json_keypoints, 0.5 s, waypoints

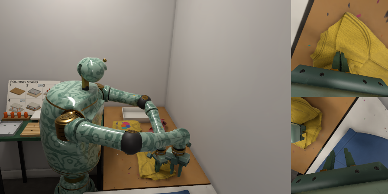R 585 -162 131, 1 0 -100, 89 -45 0, 29. L 498 0 17, -4 2 -100, -55 83 4, 2. Base. Camera 441 -1140 878, -3 94 -34, 100 6 7
{"right": {"points": [584.2, -162.7, 251.1, 563.0, -151.2, 131.0, 606.6, -173.4, 131.2]}, "left": {"points": [503.3, -2.5, 136.9, 491.8, 9.2, 17.6, 504.1, -9.4, 16.6]}, "base": [0.0, 0.0, 0.000]}

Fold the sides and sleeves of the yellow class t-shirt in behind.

{"right": {"points": [584.2, -162.7, 251.1, 563.1, -151.2, 131.0, 606.7, -173.4, 131.2]}, "left": {"points": [499.7, -3.5, 154.0, 488.9, 7.1, 34.6, 499.9, -9.6, 33.7]}, "base": [0.0, 0.1, 0.000]}
